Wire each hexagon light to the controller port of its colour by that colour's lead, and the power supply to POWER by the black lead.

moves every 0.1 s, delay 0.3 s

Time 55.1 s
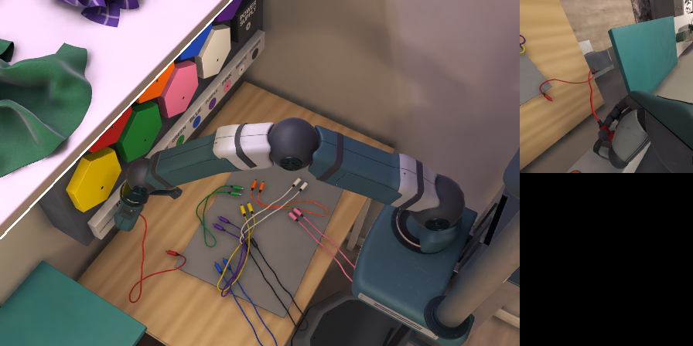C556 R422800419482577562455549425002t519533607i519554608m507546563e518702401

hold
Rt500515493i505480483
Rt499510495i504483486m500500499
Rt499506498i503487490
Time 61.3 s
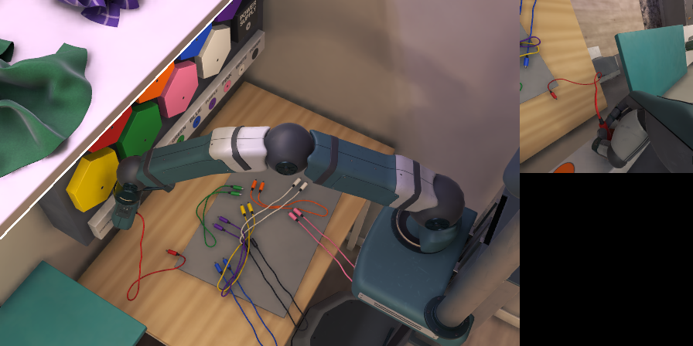C556 R420799419482576562467555423001t522534606i519555609m507546563e516706401

Rt496490501i498513498m500499506
Rt497497499i499508499
Rt498503499i500501500m500500506
Rt499505499m500500505
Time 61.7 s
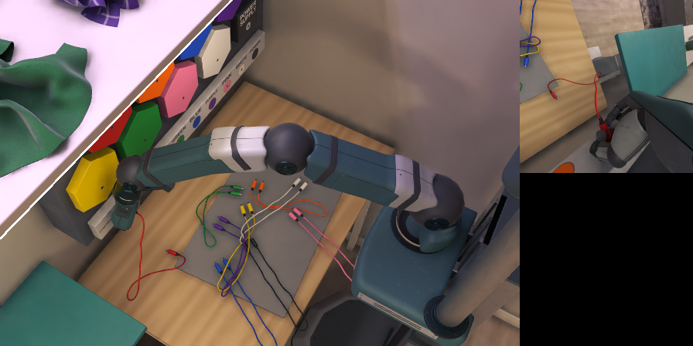C556 R420799419482576562467555423009t521528607i518560609m507545563e516706401

Rt499501500i500501500m500499505
R500498499
R501495497t499497500i499503500
R502491493t499495500i499504500
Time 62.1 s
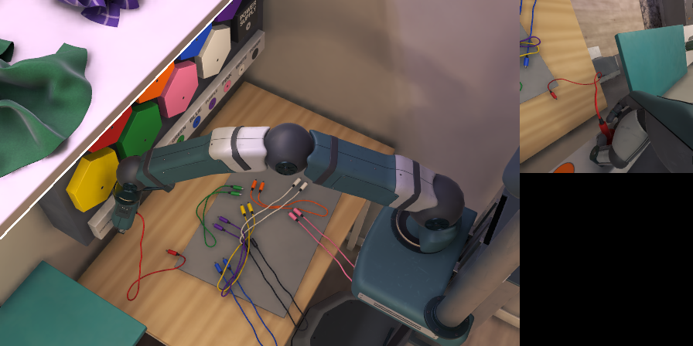C556 R420799419482576562467555423015t518526607i518567608m507544571e516706401

R504487489499500500500t499497500i499502500
R511488486500498500500t498489504i498511504
R520494484501496500500
R533499479501495500500
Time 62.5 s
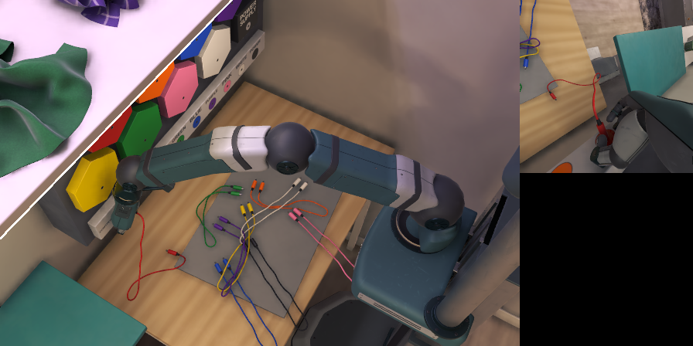C556 R420797418482576562467555423017t517525607i517569608m507543574e517704400

R546500473500495500500
R554499468500495499500
R557499467500494499500
R557504467499495500500
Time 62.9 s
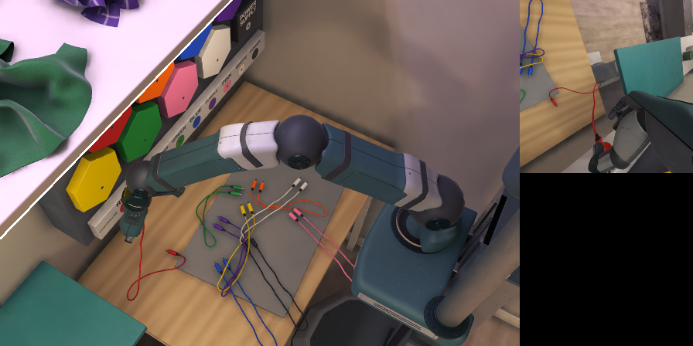C556 R428794411479576561470555422033t515514610i515580612m507543574e522694397

R555511470499497502500
R539525485497503506500
R516540504495511510500
R495549519494515512500
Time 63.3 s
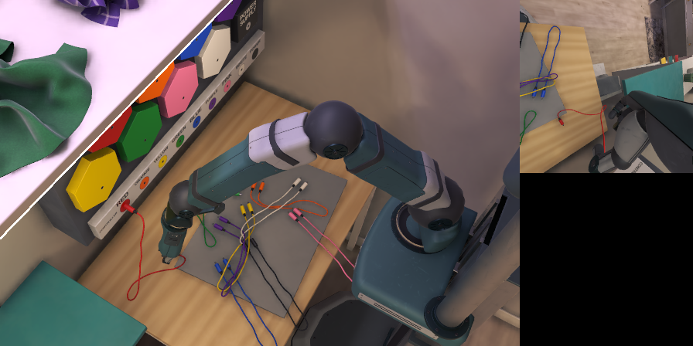C556 R452794397473576559476555420034t515513611i515581612m507543574e535678391

R482548525494516513500t501501498i501498497
R478546527494516513500t502512496i502489496
R477546529494516513500i502489496
R477547530493516514500t501511497i501490498
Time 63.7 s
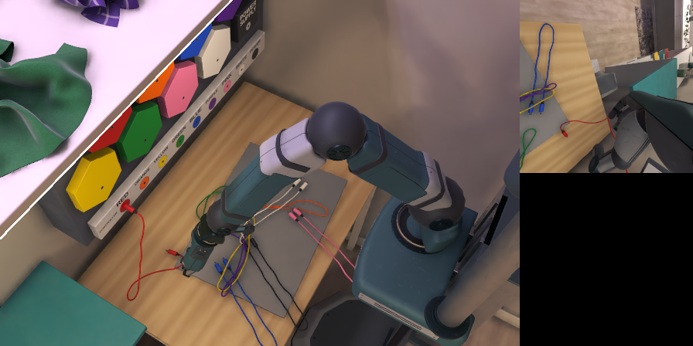C556 R461809397470576558460545421034t515513611i515581612m507543574e533680391

R476547530493515514500t500502498i500498498
R477546529494514514500t500495500i500501500
R478546529494513515500t500498500i500499500
R480547526494512513500t500502500i500498501
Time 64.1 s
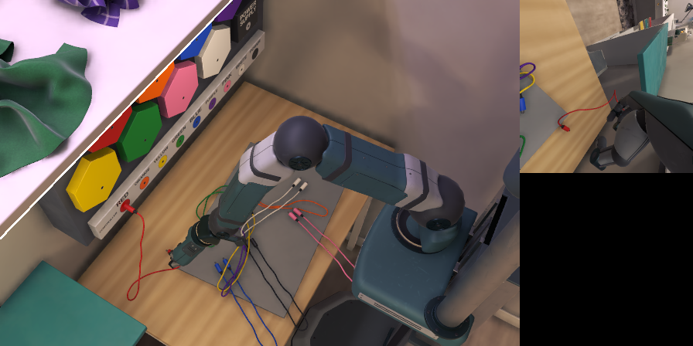C556 R451829409470576558434528430018t517524607i517570608m507543574e519699398

R483548521495510511500
R489543514497506508500i500497499
R495534505t501509497i502490496m500500498
R499521501t501500500i500499500m499500500
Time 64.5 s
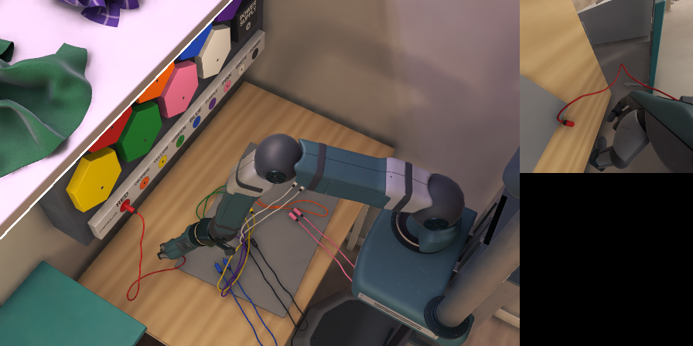C556 R442849421467575557418507443018t517523606i517569607m507543574e512722405

Rt500499501i499503502
Rt500497501i499506502
Rt500499501m500500501
R499501500
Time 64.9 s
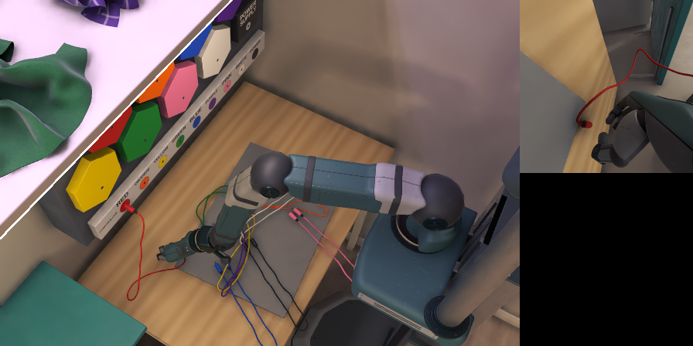C556 R439863425465574557415500447009t517528605i518563606m507543573e510739407

R496505501501499498500
R493511503503497495500
R494515503503497495500
R496517502
